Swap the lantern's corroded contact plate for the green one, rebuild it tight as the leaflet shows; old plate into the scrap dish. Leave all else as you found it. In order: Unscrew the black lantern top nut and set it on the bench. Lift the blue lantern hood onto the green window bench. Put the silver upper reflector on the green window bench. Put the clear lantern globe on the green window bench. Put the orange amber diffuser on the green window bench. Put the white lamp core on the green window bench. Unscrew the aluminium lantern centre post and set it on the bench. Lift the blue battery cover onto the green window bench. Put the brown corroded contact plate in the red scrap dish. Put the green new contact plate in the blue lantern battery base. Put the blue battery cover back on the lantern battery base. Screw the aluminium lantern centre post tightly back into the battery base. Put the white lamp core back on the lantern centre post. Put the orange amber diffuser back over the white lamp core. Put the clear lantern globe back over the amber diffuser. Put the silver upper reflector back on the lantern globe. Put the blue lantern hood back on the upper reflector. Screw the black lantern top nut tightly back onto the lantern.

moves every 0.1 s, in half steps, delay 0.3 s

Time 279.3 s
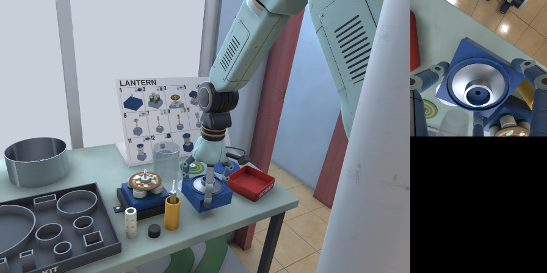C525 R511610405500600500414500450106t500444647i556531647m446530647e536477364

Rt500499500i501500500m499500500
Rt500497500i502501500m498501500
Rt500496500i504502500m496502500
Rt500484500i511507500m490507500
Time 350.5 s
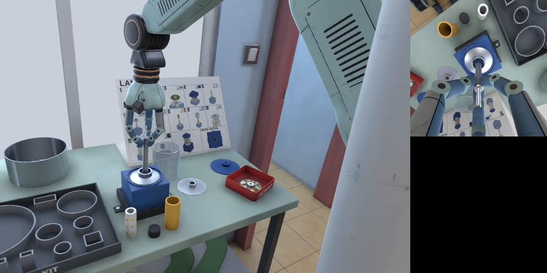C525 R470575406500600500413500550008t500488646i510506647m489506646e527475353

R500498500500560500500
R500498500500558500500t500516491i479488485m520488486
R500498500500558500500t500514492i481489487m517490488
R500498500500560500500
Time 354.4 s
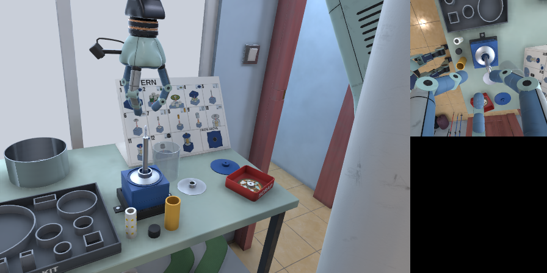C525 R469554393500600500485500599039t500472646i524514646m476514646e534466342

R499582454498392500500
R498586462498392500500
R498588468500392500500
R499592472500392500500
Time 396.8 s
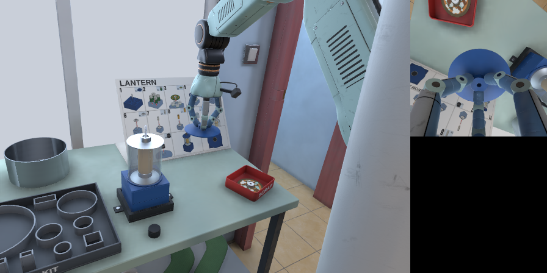C525 R503572437501600501414501449022t500482646i516509646m484509647e539477364

R434454435t500509496i489494495m512493494
R434460435t500508497i491495496m511493495
R432468434
R432482437t500507497m510494495
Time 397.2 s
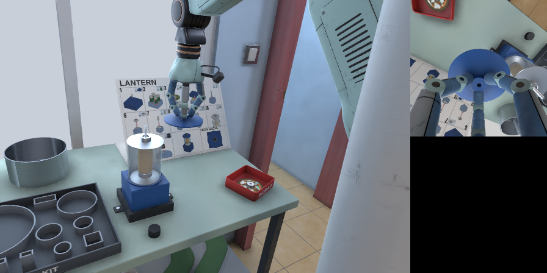C525 R488561424501600501414501449021t500482646i516509646m484509647e536472355

R441500444498498502500
R459518462
R480528480
R495520493500500500500
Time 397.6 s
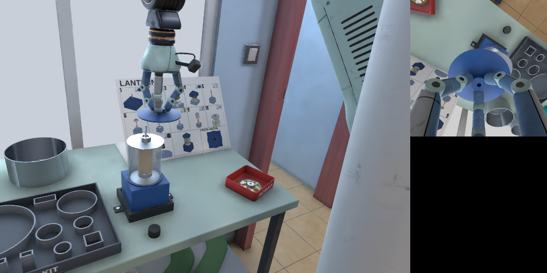C525 R474555410501600500414501449022t500482646i517509646m483509647e532470349

R500506498
hold
hold
hold
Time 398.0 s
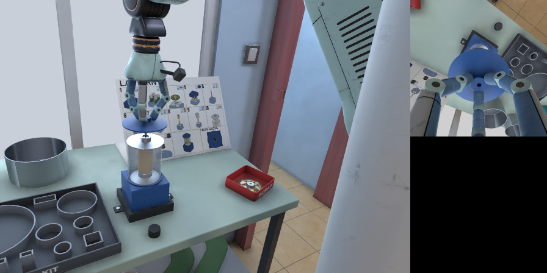C525 R470560406500600500414500448022t500481646i517509646m483509647e530471349

R500500502
hold
R500502502
R500504502
R500506500
R502506500
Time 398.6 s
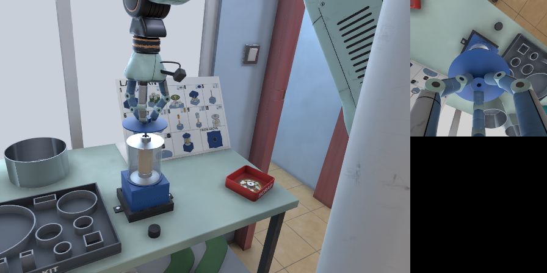C525 R470560406500600500414500448022t500481646i517509646m483509647e530471349

R500506500
R500506500
R500508500
R500510500
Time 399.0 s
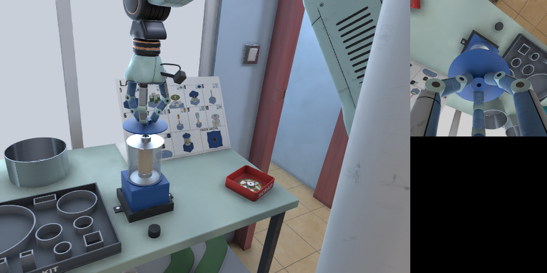C525 R470561406500600500414500448022t500481646i517509646m483509647e530471350

R500512500
R500512500
R500512500
R500510500
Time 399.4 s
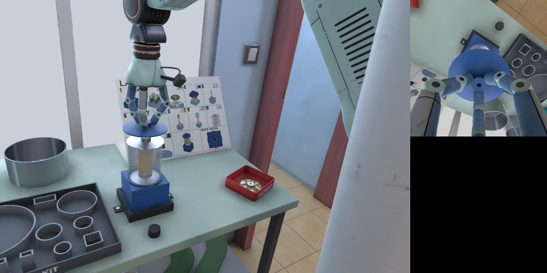C525 R470564406500600500414500448022t500481646i517509646m483509647e529472350

R500510500
R500510500
R500510500
R500510500
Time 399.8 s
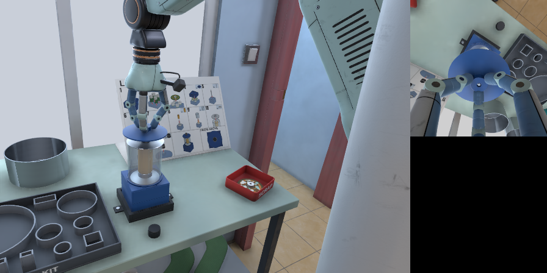C525 R470566406500600500414500448022t500481646i517509646m483509647e529472351

R500508500
R500506500
R500506500
hold
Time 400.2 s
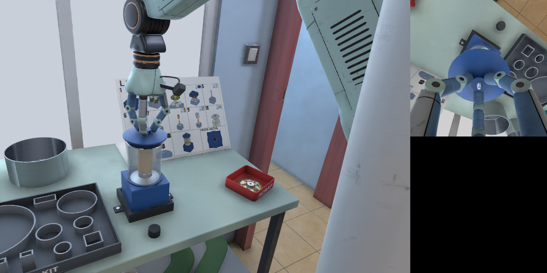C525 R470568406500600500414500448022t500481646i517509646m484509647e528473351

R500500500t500510496i489494494m512492494
Ri488494494
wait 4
Rt500506497i492496496m508495496
Rt500501499i498499499m502499499
Rt500498500i501501500m499501500
Rt500497500i503502500m497502500
Rt500494500i505503500m494503500
Rt500494500i506504500m494503500
Ri504502500m496502500
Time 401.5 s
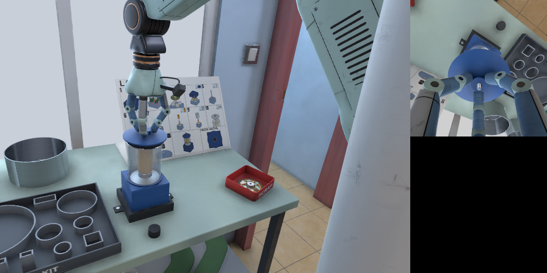C525 R470568406500600500414500448027t500479646i519511646m481511647e528473351

Rm499501500
R500494500t500497500i502501500m498502500
R500480500
R502462498m498501500
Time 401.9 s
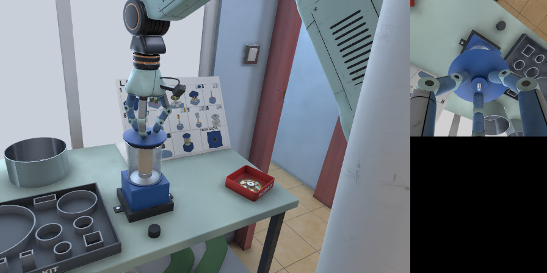C525 R470568406500600500414500448037t500474646i523513646m477513647e528473351

R503444494500498500500
R506442481498494500500
R515466456498488500500
R525502435500484500500
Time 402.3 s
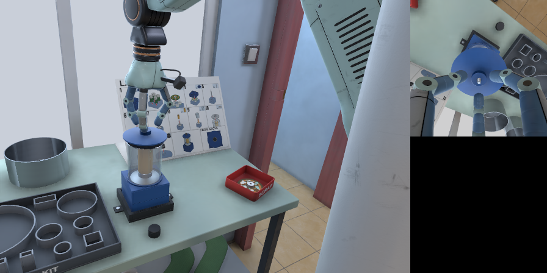C525 R470560405500600500415500448041t500471646i525514646m475514647e531471349

R530532426500480500500
R530556426500478500500
R525572435500480498500
R521580441498480498500
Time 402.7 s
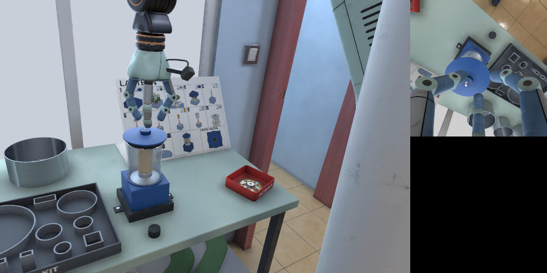C525 R475559393500600500421500438042t500471646i525514646m475514647e537465341

R517586454498480500500
R514592466500482500500
R508590483500490500500
R503586494
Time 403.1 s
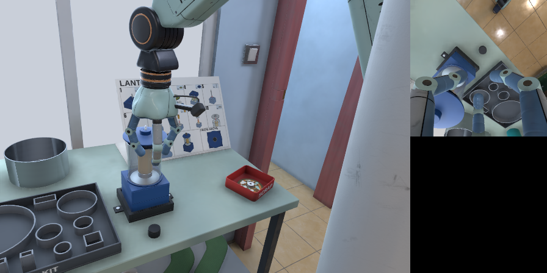C525 R480577380500600500432500427042t500471646i525514646m475514647e537464339

R502580498
R502578500
R500574500
R500572500
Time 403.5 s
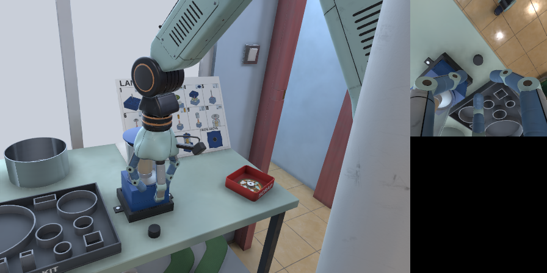C525 R481596378500600500435500424042t500471646i525514646m475514647e529470344

R500556500
R500540500
R500518500
hold
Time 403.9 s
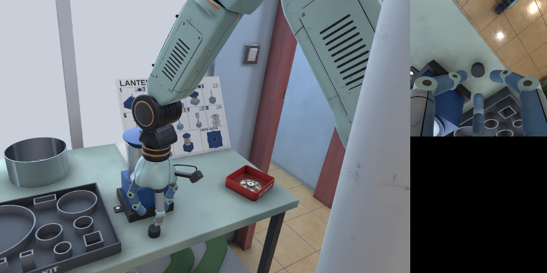C525 R481611378500600499435500424042t500471646i525514646m475514647e521477350

hold
R500516500
R500530500t500504500i496498500m505497500
R500530500
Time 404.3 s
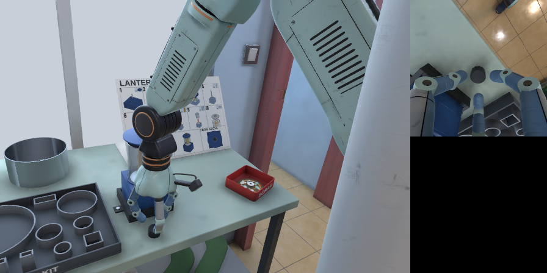C525 R481613378500600500435500424042t500471646i525514646m475514647e520478351

R500522500t500504500
R502512500t500504500i496498500m505497500
Rt500504500i496498500m505497500
R500500500t500504500m505497500
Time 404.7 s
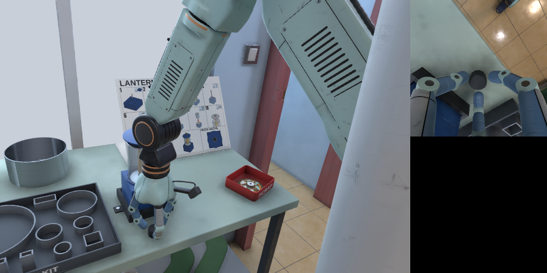C525 R481619378500600500435500424033t500475646i521512646m479512647e517482354

Rt500502500i496498500m503499499
Rt500501500i499499500m503499499
Rt500506498i493496497m508495496
Rt500510496i489493494m513492493
R500490500i489494494
